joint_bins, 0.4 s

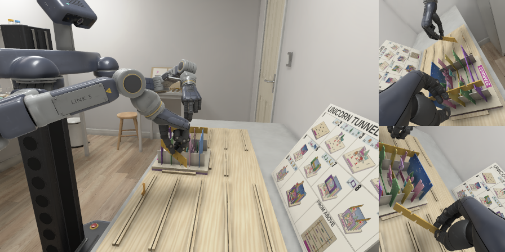R joints 68 89 -75 106 92 -64 3, 485 -212 940, 5 4 -100, 81 59 6, 0, tips 15 40 124, 24 52 125, 6 53 125, -10 42 56, -22 42 51. L joints 47 86 -70 94 106 -73 -28, 476 101 952, 2 -6 -100, -28 96 -7, 13, tips 15 -33 124, 24 -61 125, 7 -61 125, -10 -41 65, -22 -39 59. Torso joints 455. Base. Camera 605 -808 1197, -13 95 -29, 99 14 1

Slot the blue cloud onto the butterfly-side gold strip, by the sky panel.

107 133 137 109 158 116 87 0 128 128 128 128 128 128 128 128 128 128 128 128 128 128 128 166 130 118 169 103 150 186 34 128 128 128 128 128 128 128 128 128 128 128 128 128 128 128 127 128 128 128
